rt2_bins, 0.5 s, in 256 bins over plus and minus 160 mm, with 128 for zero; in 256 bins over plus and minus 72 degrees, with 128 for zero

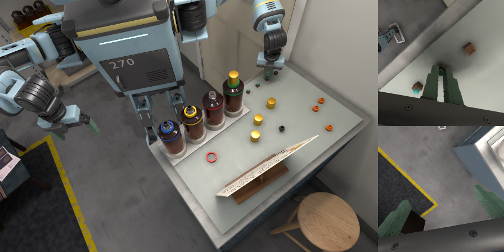R 379 -197 287, 0 0 -100, 0 100 0, 110. L 77 560 37, 0 0 -100, 43 90 0, 10. Base. Camera 811 207 910, -53 -5 -85, 13 98 -14

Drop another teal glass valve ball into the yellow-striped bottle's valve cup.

0 128 128 128 128 128 128 0 139 123 149 128 128 128 235 128 128 128
